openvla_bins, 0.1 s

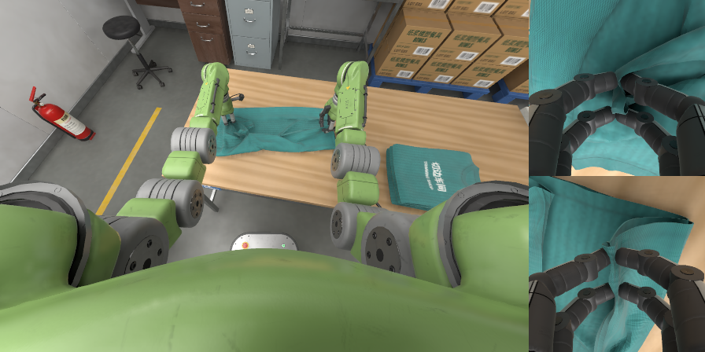R 282 -221 796, 0 40 92, 28 88 -38, 0, tips 18 -10 144, 18 6 143, -18 8 144, -18 -9 144. L -172 -274 860, 0 31 95, 30 91 -30, 0, tips 18 9 144, 18 -7 143, -18 -8 144, -18 6 144. Base. Head 0 66. Camera 1508, 0 -40 -91

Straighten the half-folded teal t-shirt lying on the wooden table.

130 130 127 128 128 128 0 128 128 128 128 128 128 128 128 128 128 128 128 128 128 128 128 128 128 0 128 128 128 128 128 128 128 128 128 128 128 128 128 128 128 128 128
